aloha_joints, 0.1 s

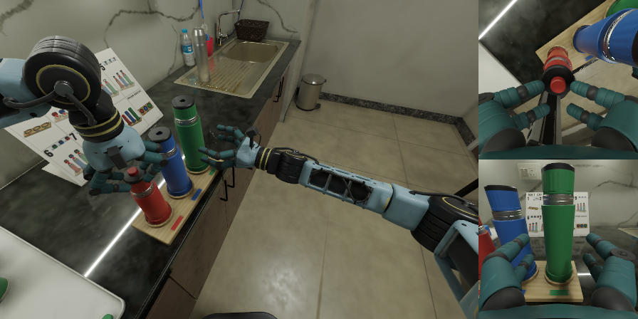R joints 55 39 -76 100 6 8 146, 538 59 995, 42 91 0, 91 -42 0, 82, tips 19 -49 131, 19 49 131, -19 48 131, -19 -49 131. L joints 111 60 -91 124 -72 98 7, 373 199 1045, 0 0 -100, 53 -85 0, 30, tips 19 22 109, 19 -25 109, -19 -19 109, -19 20 109. Torso joints 668. Base. Camera 133 -2 1367, 68 -2 -74, -3 -100 0
[1.943, 1.047, -1.592, 2.171, -1.253, 1.713, 0.130, 0.27, 0.019, 0.022, 0.109, 0.019, -0.025, 0.109, -0.019, -0.019, 0.109, -0.019, 0.020, 0.109, 0.969, 0.676, -1.331, 1.738, 0.110, 0.136, 2.546, 0.73, 0.019, -0.049, 0.131, 0.019, 0.049, 0.131, -0.019, 0.048, 0.131, -0.019, -0.049, 0.131, 0.668, 0.000, 0.000, 0.000]

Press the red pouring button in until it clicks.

[1.962, 1.041, -1.582, 2.158, -1.230, 1.731, 0.129, 0.24, 0.019, 0.022, 0.109, 0.019, -0.021, 0.109, -0.019, -0.020, 0.109, -0.019, 0.021, 0.108, 0.968, 0.676, -1.331, 1.739, 0.110, 0.136, 2.545, 0.73, 0.019, -0.049, 0.131, 0.019, 0.050, 0.131, -0.019, 0.049, 0.131, -0.019, -0.049, 0.131, 0.668, 0.000, 0.000, 0.000]
